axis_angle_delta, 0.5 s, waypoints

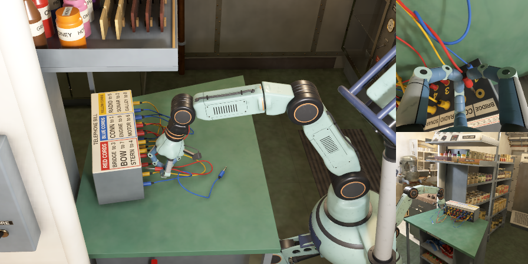R 597 0 88, 28 4 -96, 75 61 24, 6, tips 0 -7 130, 12 10 132, -9 0 129. Base. Camera 534 1001 1112, -4 -76 -65, -100 4 2

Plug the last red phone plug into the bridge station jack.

position: 0.3 0.2 0.0; rotation: -0.04 0.33 0.94 7.6; gripper: 0.0; thumb: 0.0 0.8 -0.6; index: -1.6 -1.3 -1.3; middle: 1.3 -0.2 -1.0
base: 0.0 0.0 0.0
